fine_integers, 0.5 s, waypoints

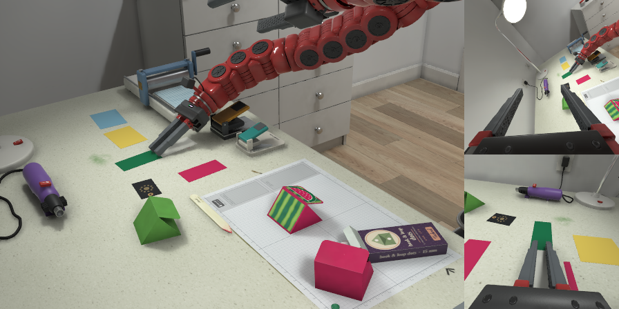R 722 -489 15, 88 7 -48, 8 -100 0, 16. L 766 -25 436, 23 -90 -37, -84 0 -54, 80. Camera 1177 622 637, -45 -75 -48, -85 53 -4
72164,-48882,1458,-26621,-993,-15864,1602,76572,-2464,43606,13156,-19093,14853,8000

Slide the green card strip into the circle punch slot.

72190,-48853,1510,-26553,-977,-15919,1008,76582,-2464,43591,13155,-19088,14858,8000
